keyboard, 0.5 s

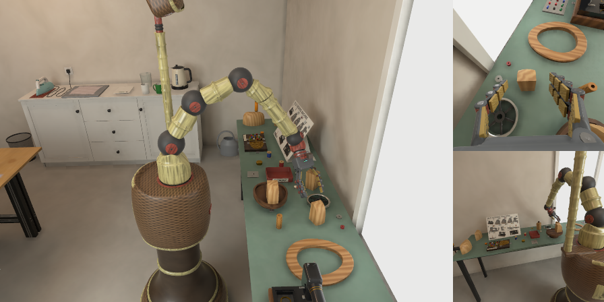R 389 937 1287, 25 75 -61, -92 -1 -39, 92. Base. Camera 1083, -1 48 88, 100 3 0

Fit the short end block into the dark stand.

> d10 f26 s13 x22
